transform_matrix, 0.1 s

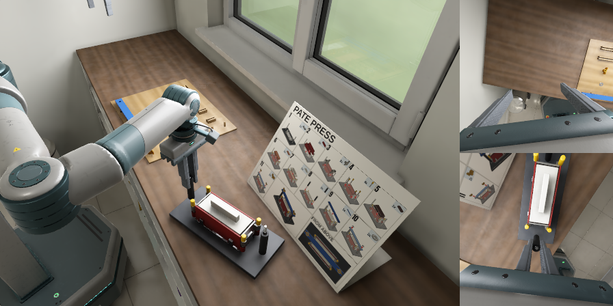R 327 -630 116, -1 0 -100, -100 -2 1, 18. L 676 256 292, 0 0 -100, 0 -100 0, 128. Base. Camera -72 -1119 795, 56 48 -68, 65 -76 0
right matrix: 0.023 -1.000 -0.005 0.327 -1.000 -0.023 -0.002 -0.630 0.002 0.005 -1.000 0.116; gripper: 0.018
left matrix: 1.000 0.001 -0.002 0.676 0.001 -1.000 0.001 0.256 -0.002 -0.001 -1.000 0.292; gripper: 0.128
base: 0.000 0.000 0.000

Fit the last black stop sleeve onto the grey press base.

right matrix: 0.023 -1.000 -0.001 0.328 -1.000 -0.023 -0.003 -0.630 0.003 0.001 -1.000 0.094; gripper: 0.000
left matrix: 1.000 0.001 -0.001 0.676 0.001 -1.000 0.000 0.256 -0.001 0.000 -1.000 0.292
